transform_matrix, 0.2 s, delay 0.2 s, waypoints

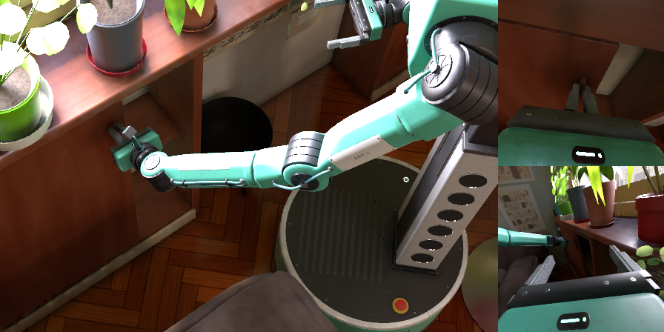R 275 -177 1011, 94 34 -7, 34 -94 0, 110. L 732 78 816, 64 -65 -40, -71 -70 0, 10. Camera 400 1067 2548, 0 -48 -88, -99 -13 7
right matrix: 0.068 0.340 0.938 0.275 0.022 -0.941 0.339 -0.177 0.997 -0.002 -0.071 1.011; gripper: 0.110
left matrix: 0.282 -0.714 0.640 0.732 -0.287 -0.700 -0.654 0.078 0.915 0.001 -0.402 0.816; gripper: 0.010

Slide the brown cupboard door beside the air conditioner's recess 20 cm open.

right matrix: 0.068 0.340 0.938 0.275 0.023 -0.940 0.339 -0.177 0.997 -0.001 -0.071 1.011
left matrix: 0.290 -0.708 0.644 0.733 -0.296 -0.706 -0.643 0.084 0.910 -0.003 -0.414 0.816; gripper: 0.050
